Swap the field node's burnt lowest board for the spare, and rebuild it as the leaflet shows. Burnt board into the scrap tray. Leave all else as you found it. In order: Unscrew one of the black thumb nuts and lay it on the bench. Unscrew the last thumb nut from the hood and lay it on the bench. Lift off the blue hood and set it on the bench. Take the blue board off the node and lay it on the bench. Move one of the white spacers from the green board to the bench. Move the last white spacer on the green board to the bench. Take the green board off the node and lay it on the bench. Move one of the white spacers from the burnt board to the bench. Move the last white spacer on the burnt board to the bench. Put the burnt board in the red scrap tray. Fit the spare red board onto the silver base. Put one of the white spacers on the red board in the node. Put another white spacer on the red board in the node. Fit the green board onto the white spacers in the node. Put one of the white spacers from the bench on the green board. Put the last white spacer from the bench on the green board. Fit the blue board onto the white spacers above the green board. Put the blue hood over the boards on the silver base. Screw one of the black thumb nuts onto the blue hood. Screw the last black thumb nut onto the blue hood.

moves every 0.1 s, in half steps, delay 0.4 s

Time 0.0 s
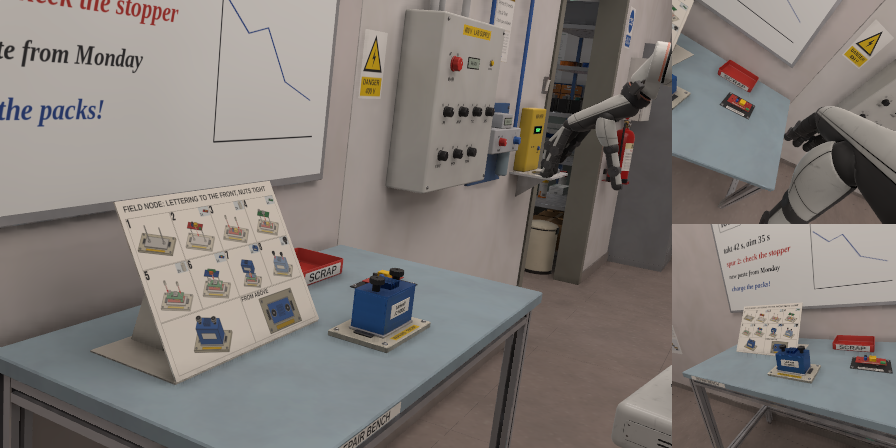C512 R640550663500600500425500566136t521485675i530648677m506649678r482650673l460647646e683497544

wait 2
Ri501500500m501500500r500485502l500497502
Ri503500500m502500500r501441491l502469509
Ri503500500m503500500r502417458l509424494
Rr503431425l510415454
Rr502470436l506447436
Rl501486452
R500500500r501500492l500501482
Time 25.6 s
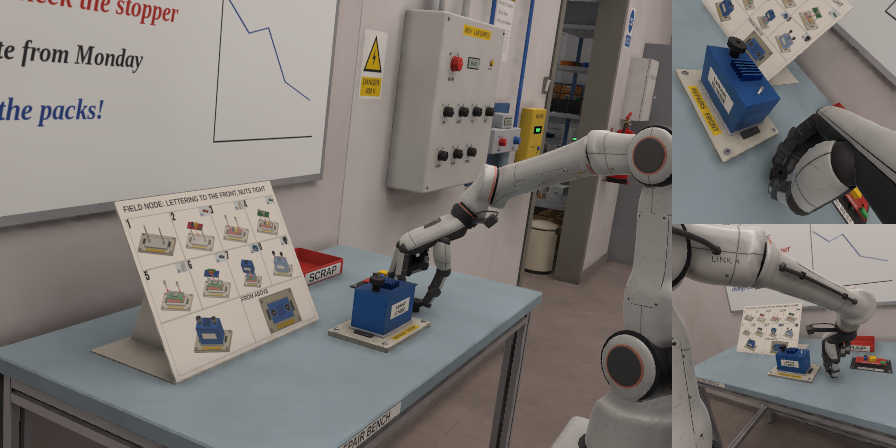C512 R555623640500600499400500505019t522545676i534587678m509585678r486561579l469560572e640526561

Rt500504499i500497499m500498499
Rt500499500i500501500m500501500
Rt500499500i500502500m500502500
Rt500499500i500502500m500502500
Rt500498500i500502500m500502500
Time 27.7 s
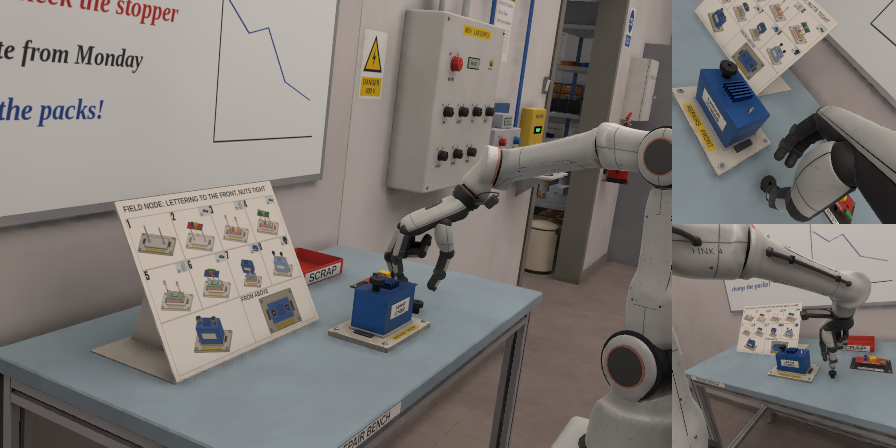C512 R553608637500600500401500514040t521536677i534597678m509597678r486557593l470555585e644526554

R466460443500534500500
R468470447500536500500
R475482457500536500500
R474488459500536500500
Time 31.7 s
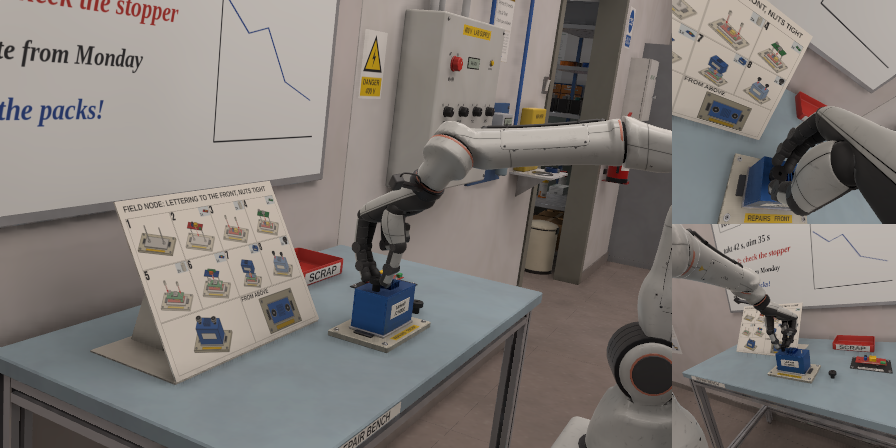C512 R528599596501600500430501571020t521544677i534586679m509586677r486557585l470557577e655527550

hold
Rt502518495i498490497r499501499l500501499
Rt501508498i499495499m500497499r500501500
R498498504t500499500i501500500m500501500r500500501l500499501
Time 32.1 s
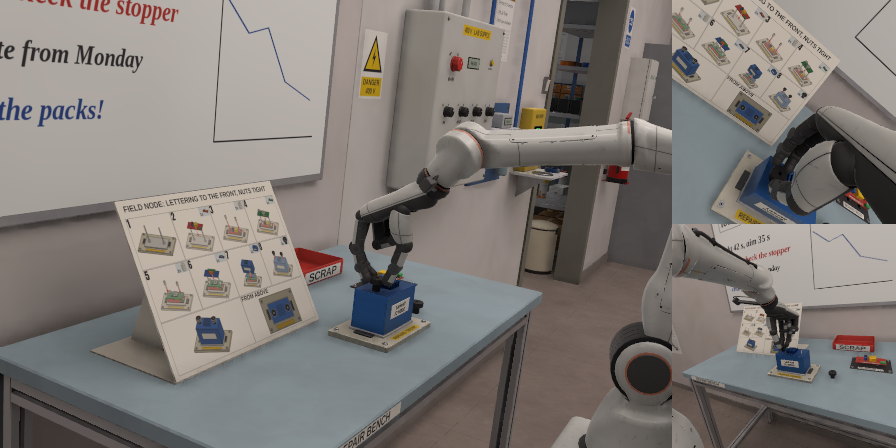C512 R528599596500600500414500552019t521545676i534585678m508585677r486559581l469558573e656527549

R496498505i500501500
R492498506t500499500i500502500m500502500
R490498507t500500499i499503500m500503500l501500500
R490500510t500500499i500504500m500504500
R493500522t500497499i500510500m500509501r500499503l501498503
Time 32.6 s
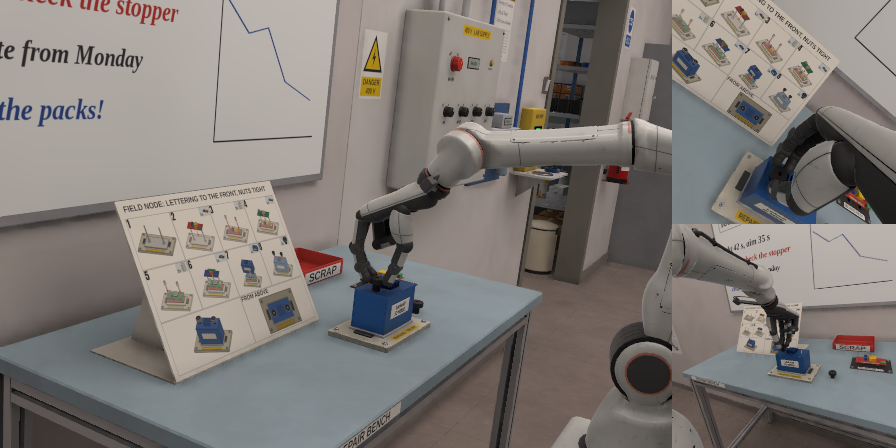C512 R528598596500600500415500552022t522542677i534586678m508586677r486560580l468559573e656527549

R497498538r501496505l502496504
R488498542r500498508l501498507
R472500536t499505499m501502500l501500506
R458500517t500507499r500500504l500500503
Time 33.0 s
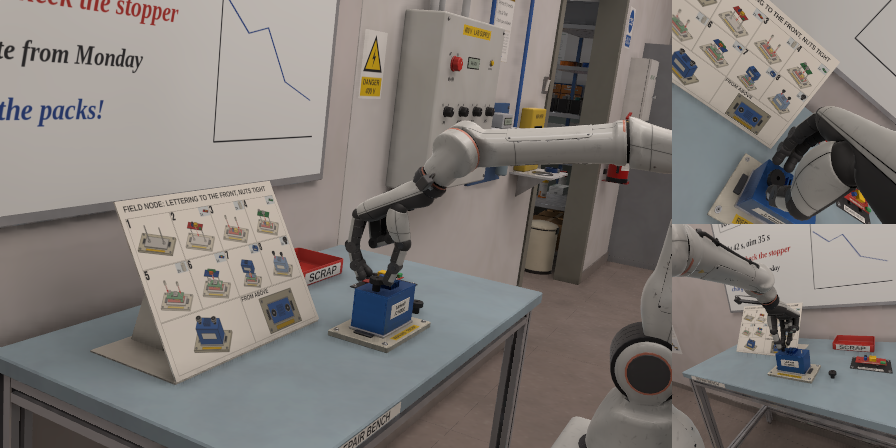C512 R526598598500600500415500552035t522534677i534590678m508590677r486559581l469558573e653527550

R455500492t503508499r500500503l500500503
R468500471t505507499r500500503
R485500457t507503500l501500502
R508500455t506498501r500500502l501500502
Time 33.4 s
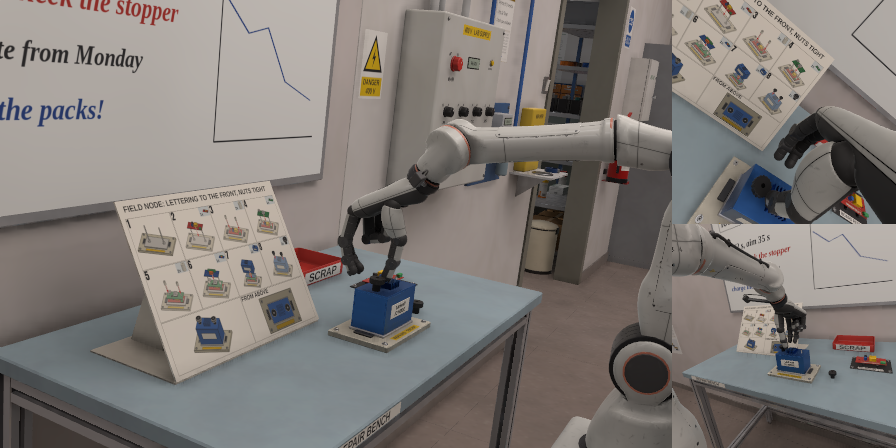C512 R522598605500600500415500552046t518530677i534598679m509597678r486557589l470555581e646526552

R530500462t503496502
R544498482t501492502
R549498508t498491502
R538500530t495491501
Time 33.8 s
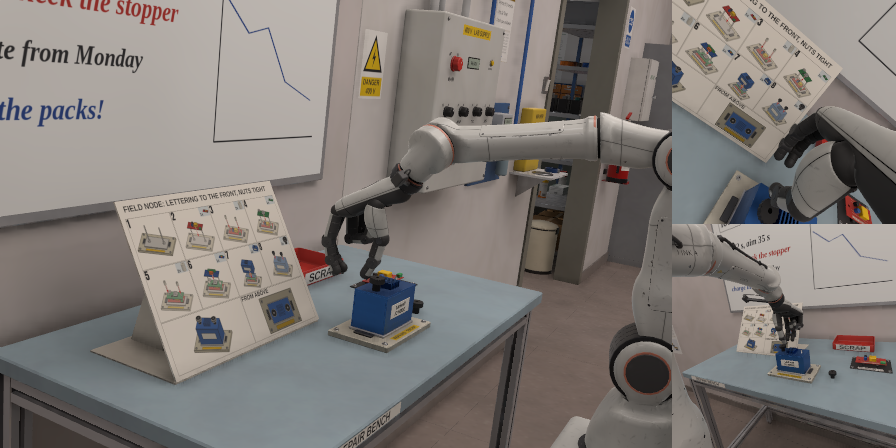C512 R516598599500600500415500552035t522541675i534598679m509597678r486557592l470555584e646526553

R519502545t491493501
R493502546t491499500
R471500539t493504499
R461500517t497507499
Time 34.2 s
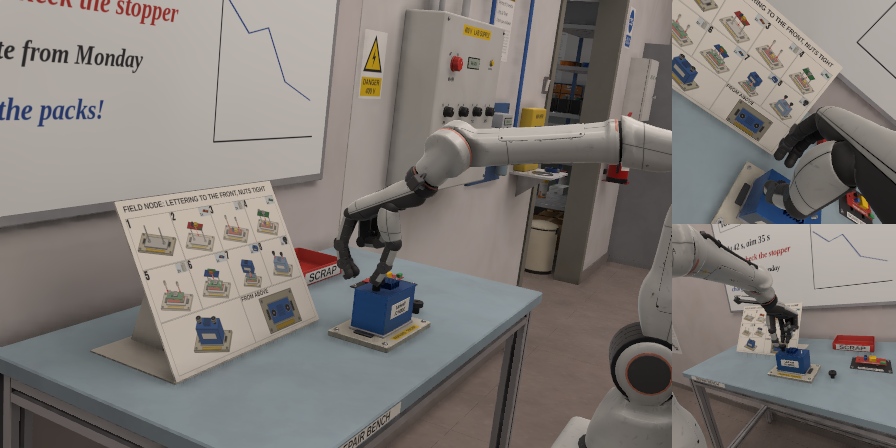C512 R524598597499600500415499553042t529534677i534598679m509597678r486557594l470555585e653527550

R457500493t501509499
R466498472t504508499
R484498455t508506499
R509500453t509500500
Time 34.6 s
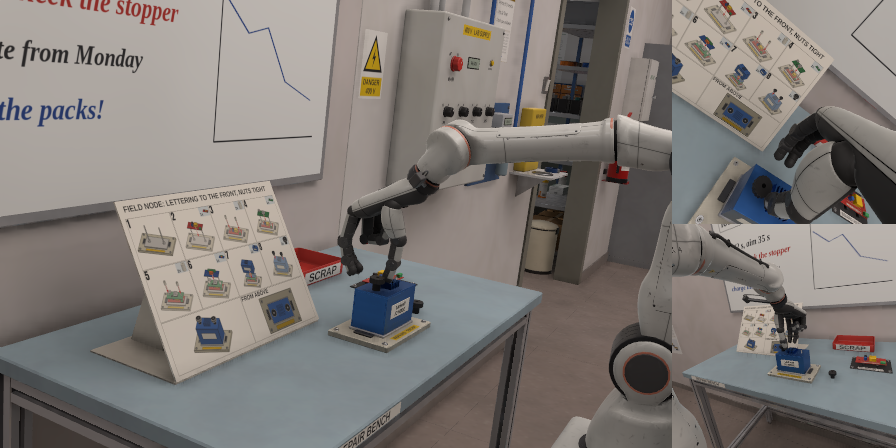C512 R522598605500600500415500552049t517527677i534598679m509597678r486557594l470555585e646526552

R532500461t507495501
R544502482t504491502
R549500508t499487503
R538500530t496488503
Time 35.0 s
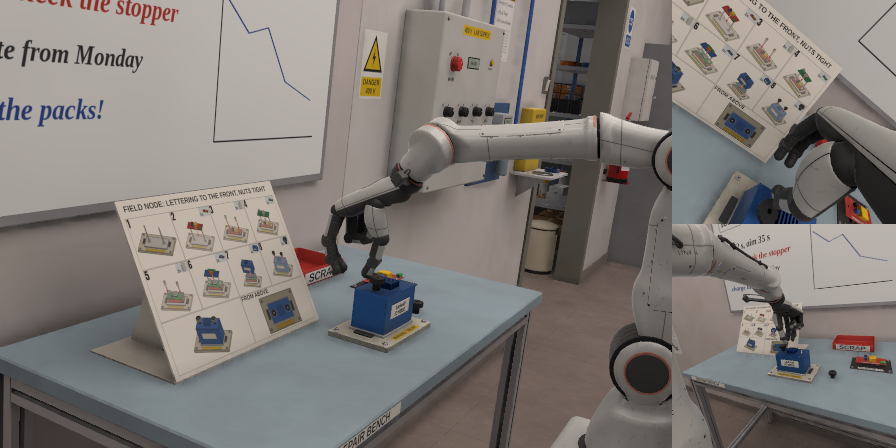C512 R516598599500600500414500552034t519542675i534598679m509597678r486557594l470555585e646526553

R520500547t491491502
R496502547t491499500
R473500538t493504499
R460500516t496507499
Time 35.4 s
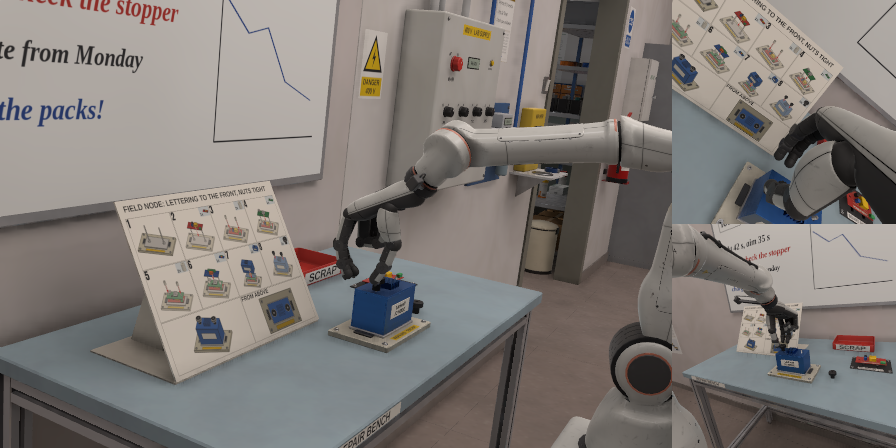C512 R524598597499600500415499552042t530534677i534598679m509597678r486557594l470555585e653527550

R457498493t500509499
R468498471t504510499
R484498455t508507499
R509500453t510500500
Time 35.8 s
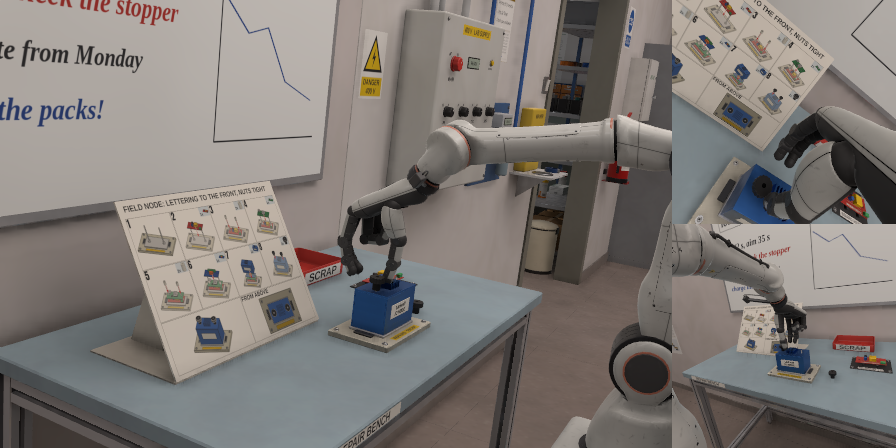C512 R522598605500600500415500552050t517526677i534598679m509597678r486557594l470555585e646526552

R532500461t508495501
R545502481t505491502
R549500508t500488503
R537500516t496489502
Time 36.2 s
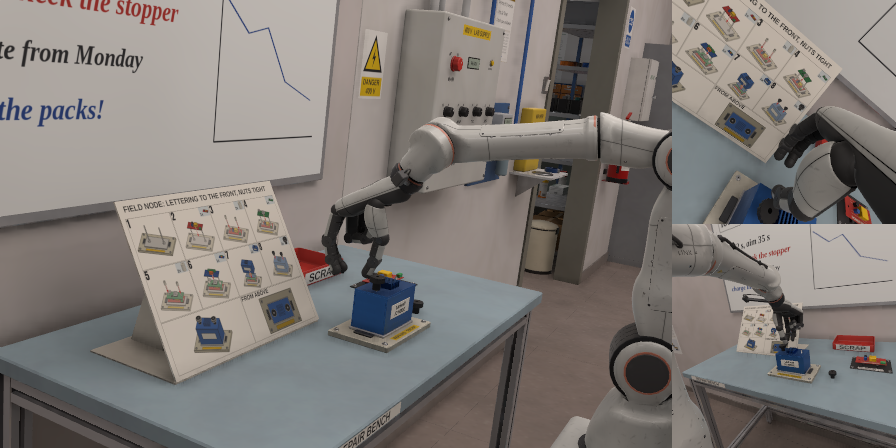C512 R516598599500600500414500552034t518542675i534598679m509597678r486557594l470555585e646526553

R518500512t492492501
R506500505t492497500
Rt495500500
Rt498503500
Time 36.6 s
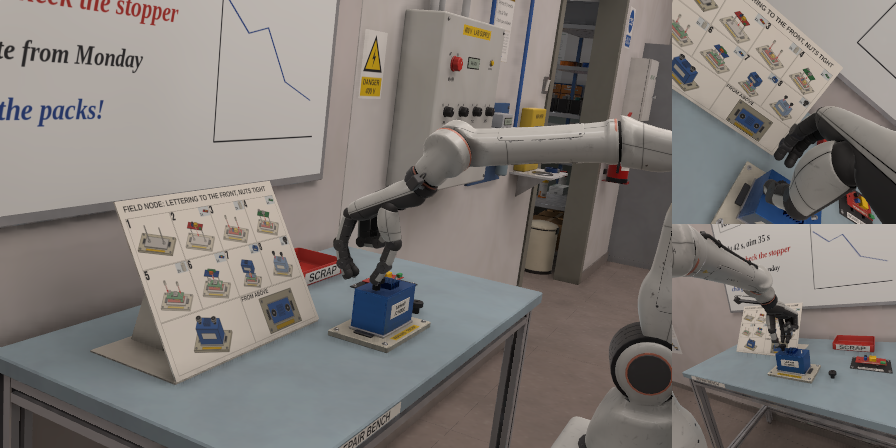C512 R524598597499600500415499552041t530535677i534598679m509597678r486557594l470555585e653527550

R502498513t500505500
R501498533t501505500
R491498543t501506499
R473500538t500509499
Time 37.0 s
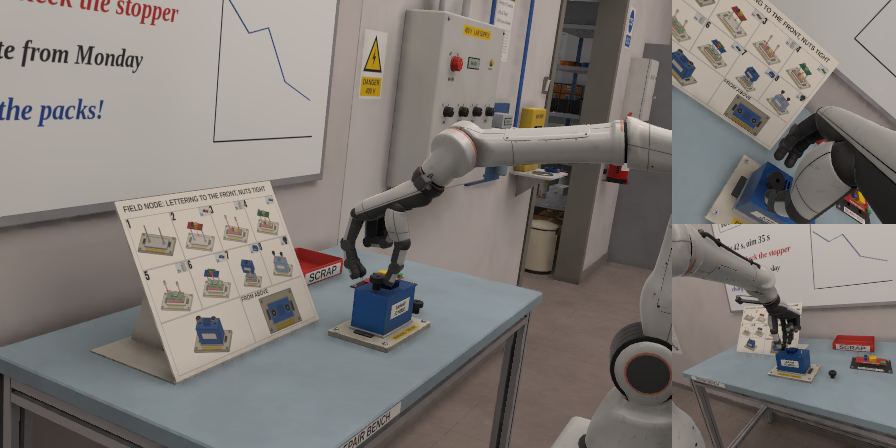C512 R525598598500600500415500552046t520530677i534598679m509597678r486557594l470555585e654527550

R460500516t501510499
R455500492t503509499
R465498471t504506499
R487500456t505502499
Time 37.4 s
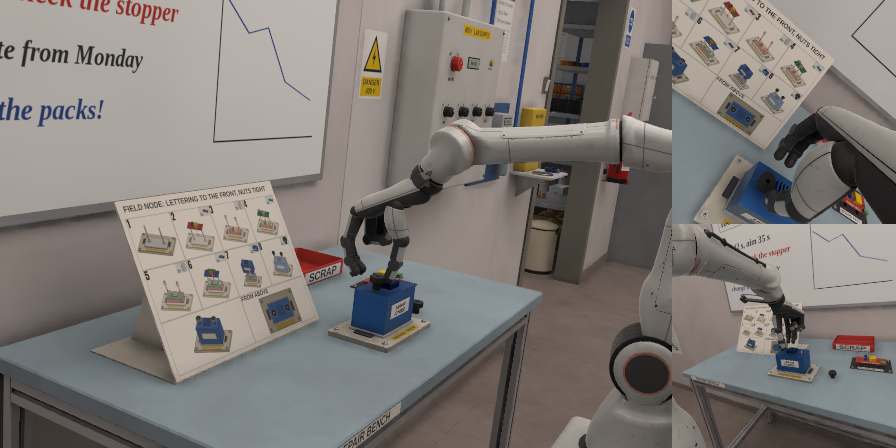C512 R524598604500600500415500552046t519530677i534598679m509597678r486557594l470555585e648526551

R509498457t501497500
R531498467t500494501
R543498485t498492502
R549500508t496491502
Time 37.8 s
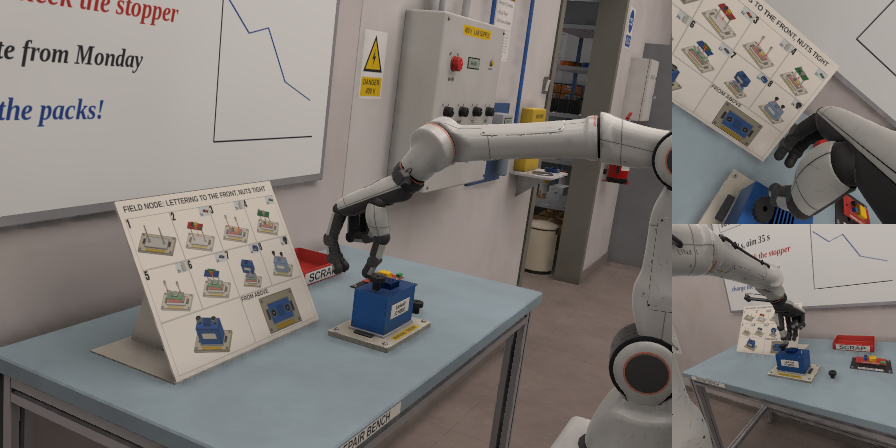C512 R516598601500600500415501552035t521541676i534598679m509597678r486557594l470555585e644526553

R538500530t494491502
R518500548t491494500
R494500548t492500499
R472500541t494505499
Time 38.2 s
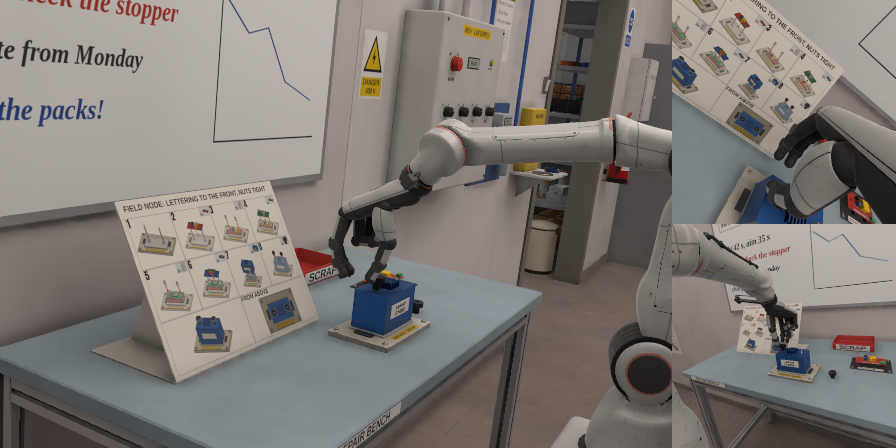C512 R522598595499600500415499552036t527540676i534598679m509597678r486557594l470555585e652526551

R459498518t498507499
R457500493t501507499
R468498471t504505499
R487498456t507504500
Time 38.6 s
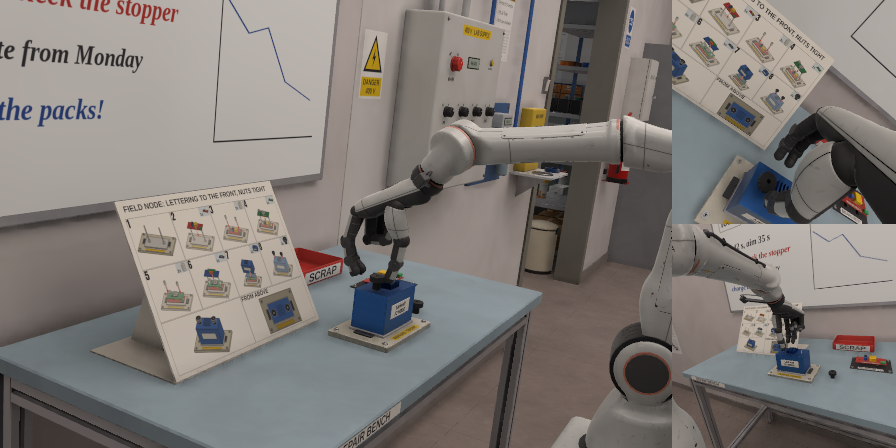C512 R524598604500600500415500552048t518528677i534598679m509597678r486557594l470555585e649526551

R510500454t508499501
R533500463
R546502483t503491502
R551500506t499488502
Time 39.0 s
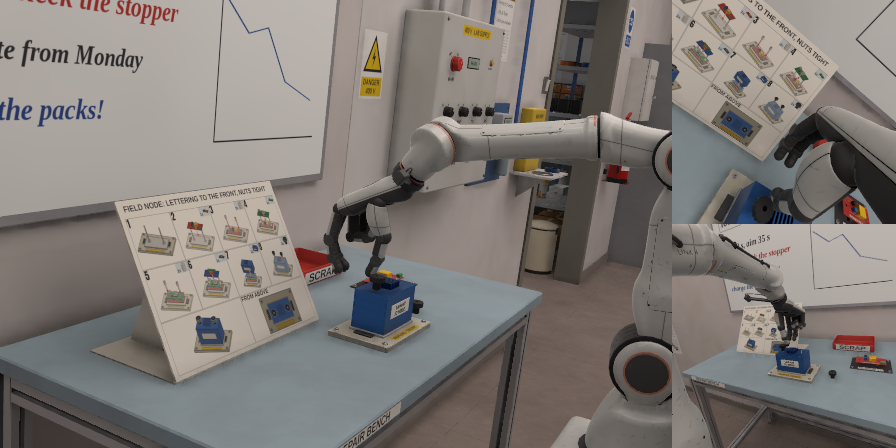C512 R516598602500600500415500552036t516540675i534598679m509597678r486557594l470555585e644526553

R541500510t498494501
R533502499t496496501
R522502492t498500500
Rt499502500
